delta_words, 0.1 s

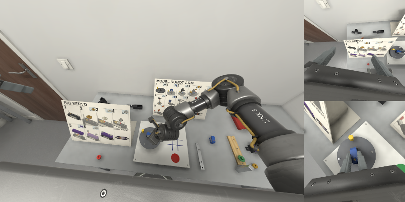R -9 618 243, -39 87 28, 59 0 81, 19. L -443 205 247, -2 84 54, 93 22 -30, 110. Base. Head 5 50. Camera 727, 0 77 64, 100 0 0

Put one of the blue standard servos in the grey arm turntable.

R down 2 close 18 L right 0 B500500500
